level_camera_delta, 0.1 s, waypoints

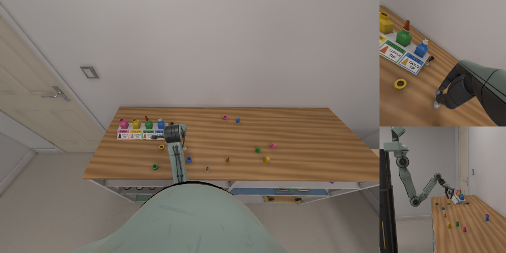R -72 651 433, 1 100 0, 11 0 99, 2, tips 19 39 149, 22 66 150, 8 54 76, -13 51 68. Base. Head 5 50. Camera 758, 0 77 64, 100 0 0

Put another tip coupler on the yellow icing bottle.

R480497509500503501499t501511497i502489497m500500500r500500500 E501500
